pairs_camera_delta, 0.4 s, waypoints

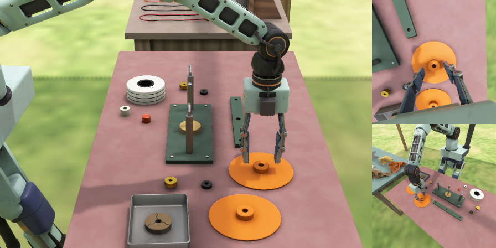R 177 68 1376, 1 87 50, 100 0 -2, 60. Base. Camera 805, -1 -86 -50

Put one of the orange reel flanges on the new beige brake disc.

position x=+0 y=+17 z=+10 rotation rx=+0.0 ry=+0.1 rz=-0.2 | base forward=+0 left=+0 turn_left=+0.0
